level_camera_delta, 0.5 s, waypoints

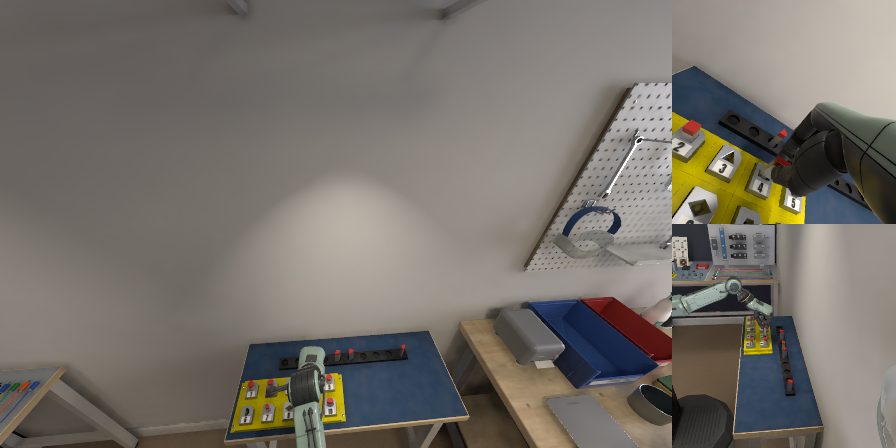R -91 848 389, 1 100 4, 1 -4 100, 0, tips 21 43 148, 23 67 150, 8 54 76, -14 51 67. Base. Head -5 31. Camera 921, 0 52 85, 100 0 0

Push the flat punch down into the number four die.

R502514500500501501500t502508498i501492497m500499501r500500500 B500500500
